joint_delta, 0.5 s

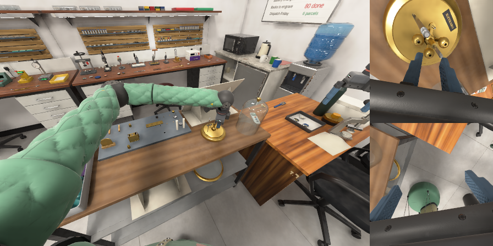R joints 97 85 -81 108 -85 105 -132, 618 -624 322, 1 0 -100, -40 -91 0, 110. L joints 86 15 -95 100 -109 80 -19, 730 -171 91, 23 -7 -97, 93 -28 24, 30. Torso joints 686. Base. Head 4 41. Camera 147 -1 603, 75 5 -66, 7 -100 -1

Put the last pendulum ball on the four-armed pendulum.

R500499500500500501501500 L548548546535577550473506 B500500500
